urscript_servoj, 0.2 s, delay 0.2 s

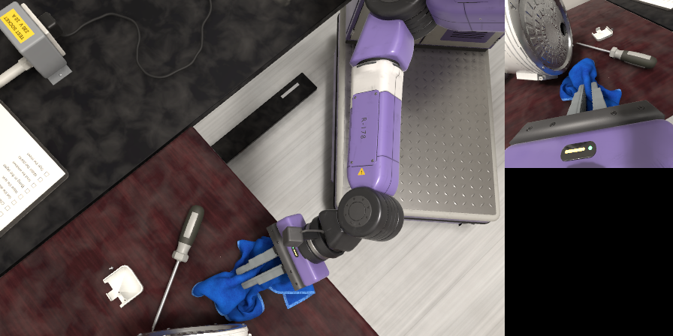R joints 119 60 -108 111 9 -65 -107, 614 -519 773, 36 -67 -65, -88 -47 -1, 14. Torso joints 366. Camera 638 -512 1603, -26 -1 -97, -7 100 0
servoj([2.0749, 1.0500, -1.8781, 1.9432, 0.1654, -1.1368, -1.8696])
rq_move(222)
set_torso([0.366])

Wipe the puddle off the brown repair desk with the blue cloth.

servoj([2.0763, 1.0538, -1.8813, 1.9355, 0.1739, -1.1380, -1.8738])
rq_move(238)
